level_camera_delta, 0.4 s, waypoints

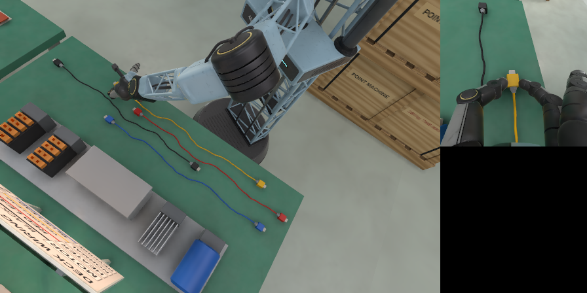R -242 939 663, -47 72 51, 67 -8 74, 20, tips 0 -24 175, 30 115 165, 0 20 177, -30 118 163. Base. Camera 1825, 19 90 40, 98 -21 0

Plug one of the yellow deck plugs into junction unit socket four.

R502476499500500500485t500521492i500494504m500471487r500487509 B500500500
